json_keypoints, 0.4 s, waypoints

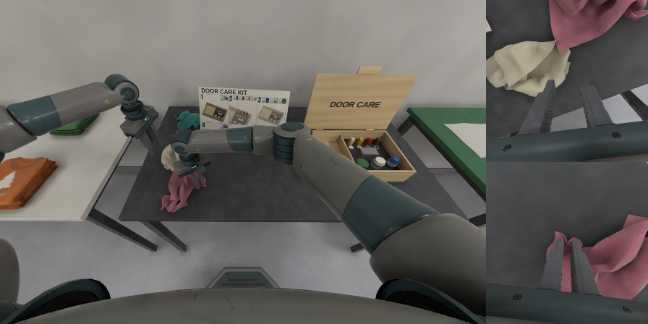R 530 194 16, 0 0 -100, -52 86 0, 11. L 620 365 148, 0 0 -100, -97 26 0, 36. Base. Head 0 52. Camera 131 3 682, 61 0 -79, 0 -100 0
{"right": {"points": [529.8, 194.3, 136.1, 537.7, 180.8, 16.0, 521.4, 207.8, 16.1]}, "left": {"points": [619.7, 364.5, 267.8, 592.6, 372.1, 147.8, 646.8, 357.7, 147.8]}, "base": [0.0, 0.0, 0.000], "head": [0.000, 0.906]}

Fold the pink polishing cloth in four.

{"right": {"points": [529.4, 193.6, 133.2, 535.2, 184.0, 13.3, 524.4, 202.1, 13.1]}, "left": {"points": [619.5, 364.3, 268.1, 592.6, 372.3, 148.1, 646.6, 357.4, 148.1]}, "base": [0.0, 0.0, 0.001], "head": [0.003, 0.906]}
